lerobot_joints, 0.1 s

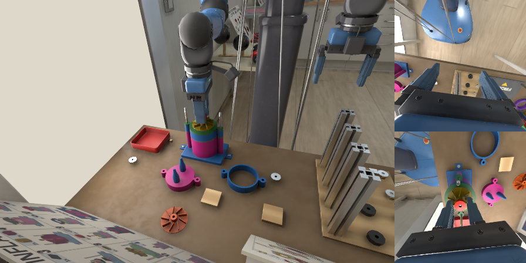R joints -10 -10 108 0 -97 93, 368 -167 145, 0 0 -100, 99 12 0, 32. L joints -19 -35 137 0 -102 19, 213 171 213, 0 0 -100, 0 100 0, 94. Torso joints 822. Base. Camera 830 22 462, -73 -33 -60, -36 93 -8
{"right_j1.pos": -9.6, "right_j2.pos": -10.3, "right_j3.pos": 108.0, "right_j4.pos": -0.1, "right_j5.pos": -97.5, "right_j6.pos": 92.7, "right_grip.pos": 34, "left_j1.pos": -18.7, "left_j2.pos": -35.2, "left_j3.pos": 136.9, "left_j4.pos": 0.0, "left_j5.pos": -101.7, "left_j6.pos": 18.7, "left_grip.pos": 100, "t1.pos": 821.8, "forward.pos": 0.0, "left.pos": 0.0, "turn_left.pos": 0.0}

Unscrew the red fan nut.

{"right_j1.pos": -9.6, "right_j2.pos": -10.2, "right_j3.pos": 108.0, "right_j4.pos": -0.2, "right_j5.pos": -97.7, "right_j6.pos": 118.2, "right_grip.pos": 34, "left_j1.pos": -18.6, "left_j2.pos": -35.2, "left_j3.pos": 136.9, "left_j4.pos": 0.0, "left_j5.pos": -101.7, "left_j6.pos": 18.6, "left_grip.pos": 100, "t1.pos": 821.8, "forward.pos": 0.0, "left.pos": 0.0, "turn_left.pos": 0.0}
